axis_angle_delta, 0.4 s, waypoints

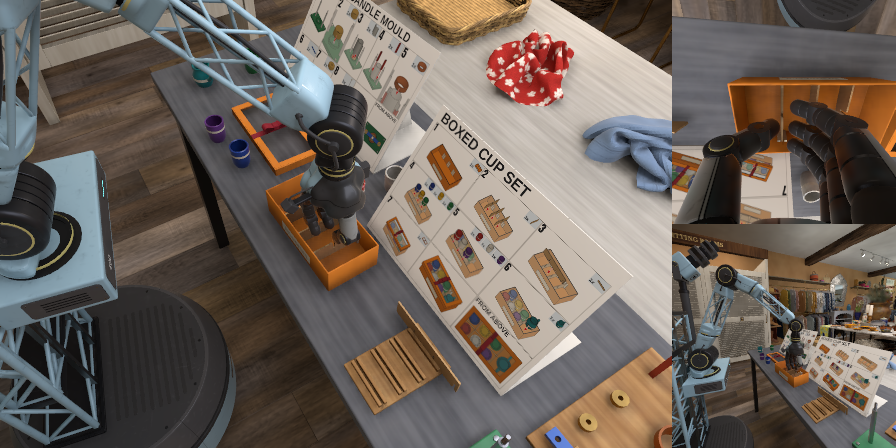R 602 -163 89, -1 7 -100, -20 98 7, 11, tips 0 -18 176, 30 16 178, 0 16 178, -30 16 178. Base. Camera 415 -714 863, 20 57 -80, 94 -33 0

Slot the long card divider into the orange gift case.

position: 0.7 -0.2 5.8; rotation: -0.03 -0.35 -0.93 27.9; gripper: 1.1; thumb: 0.0 0.0 0.0; index: 0.0 0.0 0.0; ring: 0.0 -0.1 0.0
base: 0.0 0.0 0.0
